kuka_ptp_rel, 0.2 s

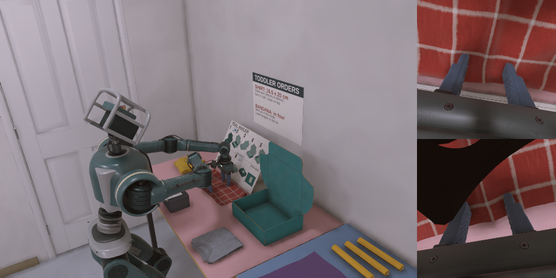R joints 80 -11 -99 65 -114 77 82, 493 133 22, 31 -1 -95, -2 -100 0, 47. L joints 78 14 -85 46 80 -84 -147, 607 139 20, -2 0 -100, 0 100 0, 48. Torso joints 355. Base. Camera -164 -1391 1055, 37 83 -41, 90 -44 -8

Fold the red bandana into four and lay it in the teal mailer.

R: PTP_REL {A1 0.00, A2 0.02, A3 0.05, A4 -0.12, A5 0.05, A6 0.00, A7 -0.16}
R: GRIP(50.1)
L: PTP_REL {A1 0.08, A2 -0.03, A3 0.06, A4 -0.09, A5 0.03, A6 -0.12, A7 -0.07}
L: GRIP(50.5)
